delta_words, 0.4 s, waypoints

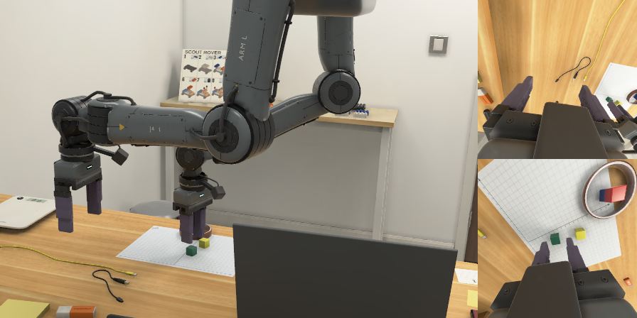R -98 578 1356, 0 100 0, 56 0 83, 36. L -308 448 1130, 0 100 0, 31 0 95, 94. Base. Camera 629, 1 27 96, 100 -2 0

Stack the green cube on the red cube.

R left 2 down 6 near 5 tipaway 0 L right 0 B500500500
